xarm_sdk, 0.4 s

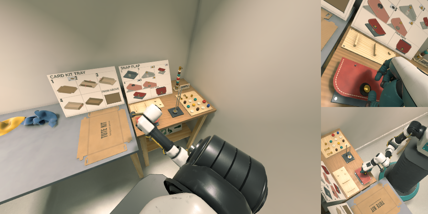R 421 -359 862, 6 -2 -100, 77 -64 6, 13, tips 18 27 106, 17 67 108, 6 43 74, -10 40 66, -22 39 59. Base. Head -47 43. Camera 70 -64 1434, 46 -53 -71, -73 -68 3
arm.set_servo_cartesian([420.6, -359.2, 862.4, 176.5, -1.2, 50.2])
arm.set_gripper_position(116)
arm.move_thumb(17.6, 26.9, 106.4)
arm.move_index(17.3, 66.6, 108.0)
arm.move_middle(6.0, 43.2, 73.8)
arm.move_ring(-9.9, 40.3, 66.1)
arm.move_little(-21.6, 39.2, 59.1)
base.move(0.0, 0.0, 0.0)
head.move(-47.1, 43.1)

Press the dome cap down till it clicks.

arm.set_servo_cartesian([411.0, -361.6, 877.1, 174.7, -14.1, 40.7])
arm.set_gripper_position(114)
arm.move_thumb(17.6, 26.9, 106.6)
arm.move_index(17.2, 66.2, 108.0)
arm.move_middle(6.0, 43.3, 73.5)
arm.move_ring(-10.0, 40.4, 65.7)
arm.move_little(-21.4, 39.2, 58.8)
